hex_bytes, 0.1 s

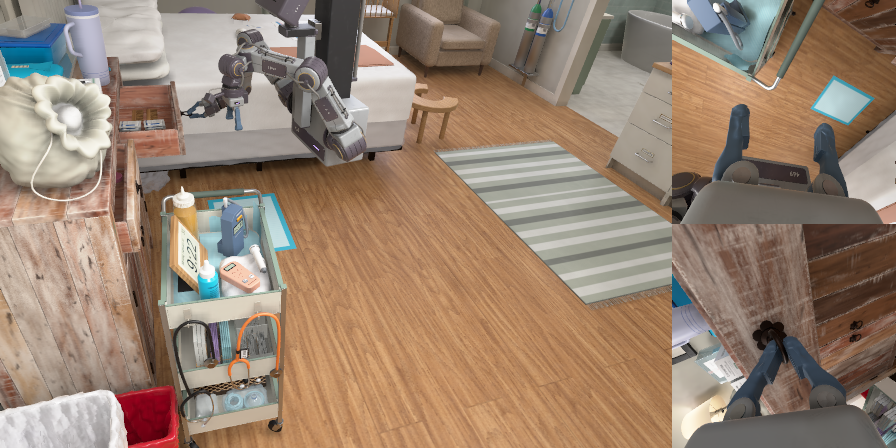R -531 858 1827, -89 34 -31, 32 94 11, 0. L -272 674 1406, 0 100 0, -49 0 87, 72. Base. Camera 1736, 5 60 80, 100 -9 0

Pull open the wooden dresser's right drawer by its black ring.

8038437527CE7FD7F8FFF800800800800800800000800800800
